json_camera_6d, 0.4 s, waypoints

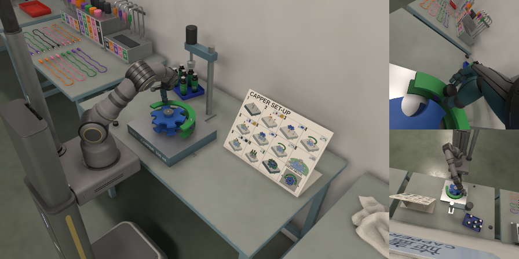R -148 -150 1654, -1 78 63, -23 -62 76, 36, tips 13 14 105, 20 62 105, 5 64 105. Base. Camera 1082, 1 -77 -63
{"arm": {"position": [-0.148, -0.150, 1.654], "rotation": [-0.974, 0.134, -0.182, -0.225, -0.615, 0.755], "gripper": 0.036, "thumb": [0.013, 0.014, 0.105], "index": [0.020, 0.062, 0.105], "middle": [0.005, 0.064, 0.105]}, "base": [0.000, 0.000, 0.000]}

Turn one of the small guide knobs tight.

{"arm": {"position": [-0.147, -0.149, 1.651], "rotation": [-0.974, 0.133, -0.182, -0.225, -0.615, 0.756], "gripper": 0.033, "thumb": [0.013, 0.016, 0.105], "index": [0.020, 0.062, 0.105], "middle": [0.005, 0.062, 0.105]}, "base": [0.000, 0.000, 0.000]}
